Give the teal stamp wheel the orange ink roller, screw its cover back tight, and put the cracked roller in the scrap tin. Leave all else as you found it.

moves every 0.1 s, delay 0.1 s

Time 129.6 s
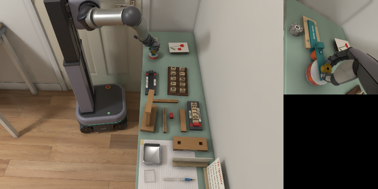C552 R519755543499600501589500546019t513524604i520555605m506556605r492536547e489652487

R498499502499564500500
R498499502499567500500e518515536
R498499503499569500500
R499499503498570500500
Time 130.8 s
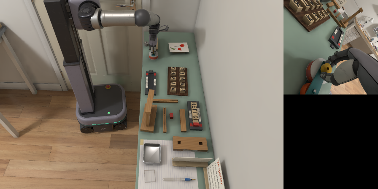C552 R520755544499600500473500404019t513524604i520555605m506556605r492536547e499670511

R500499500500570500500
R500499500500570499500
R499499501499570500500t503514496r500501500
R499499501499570500500
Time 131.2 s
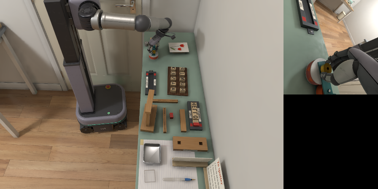C552 R520755544500600500411500455019t513524604i520555605m506556605r492536547e499676508

R499498501500571500500
R499498501500571500500
R499498501500571500500
R498498501500570500500
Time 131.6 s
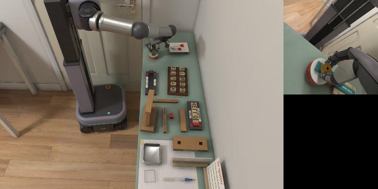C552 R520755544500600500411500545019t514523604i520555605m506555605r492537547e495678492

R498498502499570500500
R498498502500568500500
R499498502500565500500
R499498501501558500500e479483472
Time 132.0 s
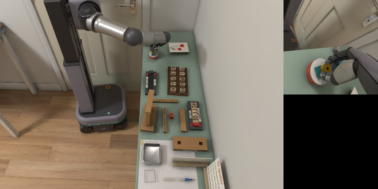C552 R520755544500600499461501592019t514523604i520555605m506555605r492537547e489675479

R499499501501550500500
R500499500501540500500
R500499500500531500500
R500499501500526500500t500514496
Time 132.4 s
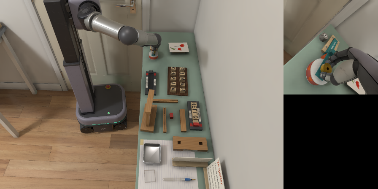C552 R520755543500600500517500599019t514523604i520555605m506555605r492537547e483668472

R500499501500524500500
R500499501500524500500
R501498501500524500500e513456552
R501498501500524500500
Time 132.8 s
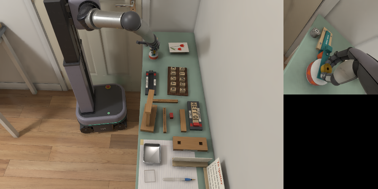C552 R520755543499600500547500588019t512523604i520555605m505555605r492537547e488650487

R500499501499523500500
R500499501499519499500
R499500501499514499500
R500499501500508499500
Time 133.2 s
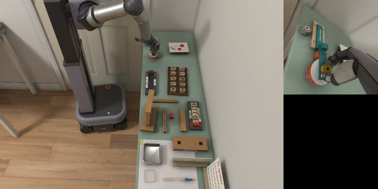C552 R520755543499600500565500576019t512523604i520555605m506555605r492537547e490644498

R499499501500504500500t503515496i499495499
hold
hold
hold
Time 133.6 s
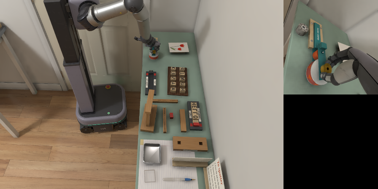C552 R520755543500600500569500572019t513523604i520555605m506555605r492537547e490643502

hold
hold
R499499502
hold
R499499503
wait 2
R500499502t502511497i500496499m500495498
R500499502500499500500t501504499i500499499m500498499
R500499502500497500500t500499500i500501500m500501500
R499499502500495500500t500498500i500503500m500503500
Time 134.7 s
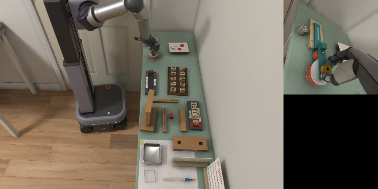C552 R520755544500600500569500573021t512522605i520555605m505555605r492537547e490643502

R499499501500493500500t500498500i500504500m500504500
R500499500500491500500t500497500i500505500m500505500
R500499499500487500500t500494499i500506500m500506500r500499504
R501499499500482500500t500495500i500505501r500497505
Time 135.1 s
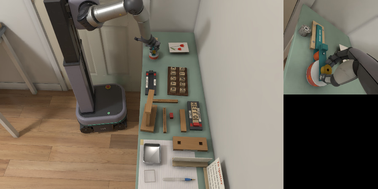C552 R520755544499600500563500577027t512519605i520559605m506559605r492537547e490644498

R500500499500478500500m500503500r500498506
R500500499500477500500i500502500r500499504
R500499499500477500500r500500503
R499499500500477499500r500500502
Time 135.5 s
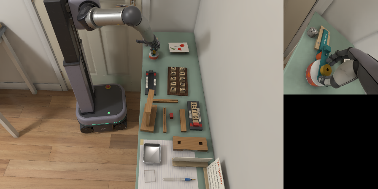C552 R520755544499600500544500590037t512514605i520564605m506564605r492534553e487653484

R499499501500476499500
R498499502500475500500
R499499503500470500500
R499499503500463500500
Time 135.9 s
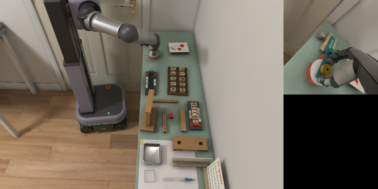C552 R520755544500600500513501599038t512514605i520564605m506564605r492534555e483669472

R499499502500453500500
R499499502500444500500
R499499501501437501500
R499499501501432501500
